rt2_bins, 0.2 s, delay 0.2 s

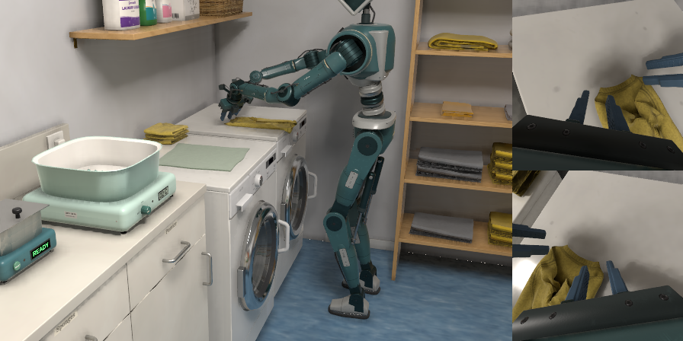R 685 -97 40, 39 45 -80, 68 -73 -9, 32. L 674 37 45, 47 -38 -80, -56 -83 6, 31. Base. Camera -423 2534 703, 33 -89 -32, -94 -35 0

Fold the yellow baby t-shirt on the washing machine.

0 128 128 126 128 128 128 180 128 128 126 127 128 129 183 128 128 128
